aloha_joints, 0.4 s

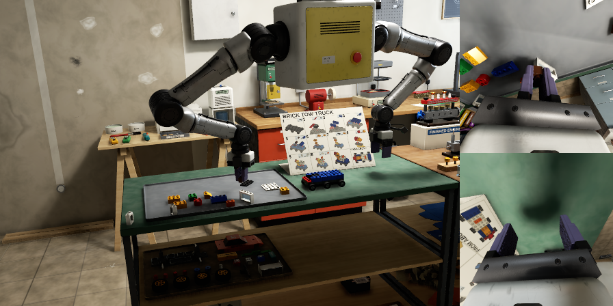R joints 18 82 -91 125 24 -46 -6, 140 -400 922, 0 0 -100, -98 19 0, 77. L joints 27 59 -94 127 26 -69 36, 192 250 913, 0 0 -100, -73 -69 0, 15. Torso joints 565. Camera -1247 892 1436, 89 -37 -26, -40 -92 -6
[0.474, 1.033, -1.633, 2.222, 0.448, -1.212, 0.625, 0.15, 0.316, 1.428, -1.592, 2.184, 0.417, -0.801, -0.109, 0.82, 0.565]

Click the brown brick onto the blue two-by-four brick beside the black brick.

[0.413, 0.763, -1.589, 2.207, 0.406, -1.445, 0.899, 0.00, 0.317, 1.429, -1.592, 2.185, 0.418, -0.800, -0.110, 0.82, 0.564]
